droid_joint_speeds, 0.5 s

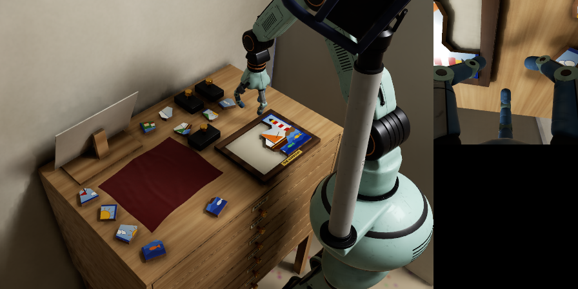R joints 8 27 112 1 37 11, 449 -63 54, -1 0 -100, 94 -33 -1, 63, tips 0 -40 146, 34 19 147, -34 20 146. Torso joints 314. Base. Camera -338 895 1027, 52 -51 -69, -70 -71 0

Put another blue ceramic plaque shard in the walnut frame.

[-0.10, 0.35, -0.66, 0.00, 0.31, -0.43, 0.56, 0.000, 0.000, 0.000, 0.000, 0.000, 0.000, 0.000, 0.000, 0.000, 0.000, 0.000, 0.000, 0.000]
